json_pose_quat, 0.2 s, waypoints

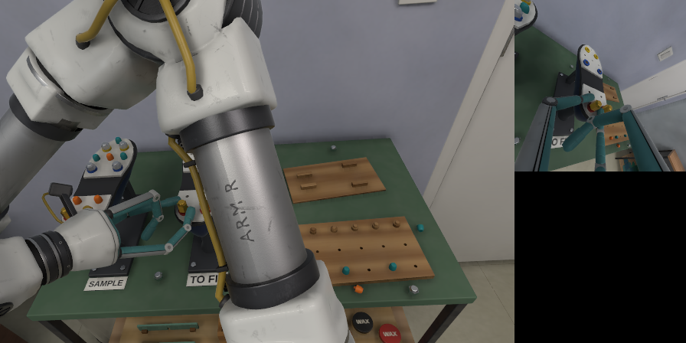R 464 -28 187, 73 -56 -39, -44 -83 35, 42, tips 0 -20 200, -38 -22 122, -16 10 199. Base. Camera 87 -177 590, 74 3 -67, -2 -100 -6
{"arm": {"position": [0.464, -0.028, 0.187], "rotation": [0.275, 0.827, -0.107, 0.478], "gripper": 0.042, "thumb": [0.000, -0.020, 0.200], "index": [-0.038, -0.022, 0.122], "middle": [-0.016, 0.010, 0.199]}, "base": [0.000, 0.000, 0.000]}

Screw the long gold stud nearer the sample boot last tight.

{"arm": {"gripper": 0.043, "index": [-0.038, -0.022, 0.123], "middle": [-0.017, 0.010, 0.199]}}
